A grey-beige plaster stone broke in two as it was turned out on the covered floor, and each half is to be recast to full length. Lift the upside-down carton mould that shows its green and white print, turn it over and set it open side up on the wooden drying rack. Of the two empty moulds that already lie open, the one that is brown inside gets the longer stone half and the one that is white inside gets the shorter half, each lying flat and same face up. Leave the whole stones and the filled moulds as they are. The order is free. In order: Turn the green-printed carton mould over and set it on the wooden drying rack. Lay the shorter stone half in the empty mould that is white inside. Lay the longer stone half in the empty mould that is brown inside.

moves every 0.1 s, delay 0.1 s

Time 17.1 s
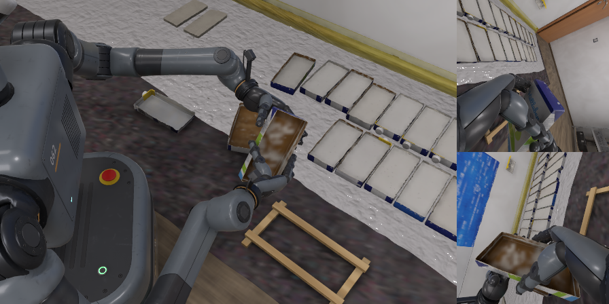C550 R525707423499501600585552500093t517496624i529607623m506604626r482609620e456697301 L531696434507492401412453498096t517507624i530388621m506385624r481386618e414686485

R503497494 L497503505t500506498i499508503m500508500
R506496487497501500500e502495490 L495507511501501499500i499508503
R512505478489504500500 L495512519505501496500i499508503
R517516472481507499500r500497501 L497514525510502493500
R518524472476509498500t500511502i500497501m500494501 L501513525517503487500i500503501
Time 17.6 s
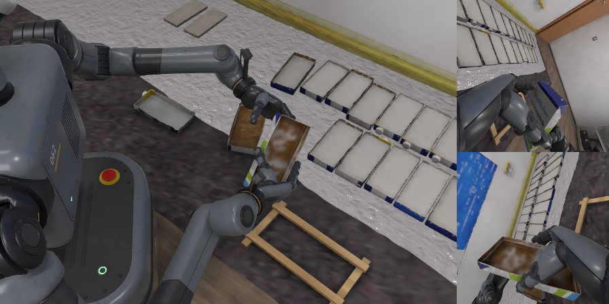C550 R529709416503511599585551492089t518498625i529604624m506605626r482609620e457694297 L529700440505497400410457496096t517512622i529396624m506393624r482393621e413687485

R518528474473510497500m500493501 L505511521524504483500i500498499
R518530476472511497500t498511501e514493504 L506509517527504481500i500496499
R518531477472511497500e516493508 L507509516527504480500
R518531477472510497500 L507510515527505481500
R518532477472510497500 L507513515528505483500
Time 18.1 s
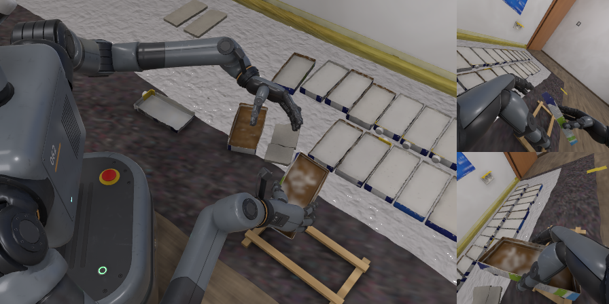C550 R539726402522556580583533454089t518499625i529603624m506605627r482609620e464690296 L532708451505540408401492491096t517513622i529394623m506393624r482393621e415685486

R517535479473510497500 L508516515529506484500
R516537481475509498500e511500525 L508521516530507486500
R513534485481507498500e509500522 L509527517531507490500
R508531490488505498500e504502518 L510533518531507493500
R504530495493503499500 L510540519532507498500
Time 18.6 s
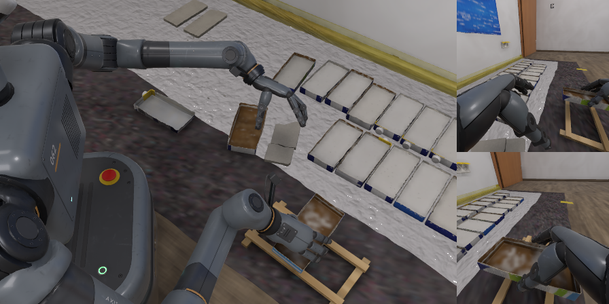C550 R548745390535582545575504434089t517499625i529603625m506605627r482609620e469690307 L536721461510581442402518508096t517513622i529394623m506393624r482393621e418682488

R502528498496501500500 L511545519532507501500
R500522499 L511548518530506503500
R499515500 L509549515526504504500
R500507500 L506542510520503503500
L504535506513502501500
